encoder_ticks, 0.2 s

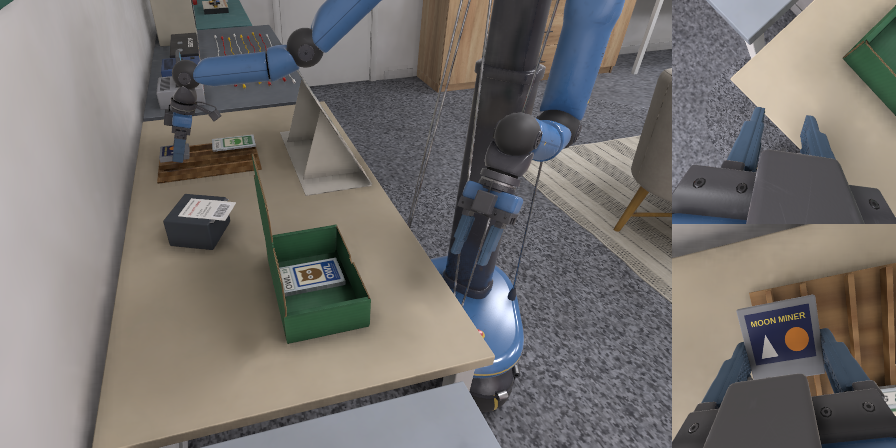R joints 45 41 46 3 -70 -9, 544 -661 875, 24 -17 -96, -59 -81 0, 75. L joints 3 -2 117 1 -85 -1, 519 231 942, 51 1 -86, 2 -100 0, 42. Torso joints 732. Base. Camera 1183 480 1492, -62 -53 -58, -64 76 -1
2556,2510,2570,2080,1253,1941,75,2078,2023,3384,2060,1085,2031,42,732,0,0,2048

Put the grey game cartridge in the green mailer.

2503,2539,2548,2063,1247,1997,71,2078,2024,3382,2060,1085,2031,42,732,0,0,2048
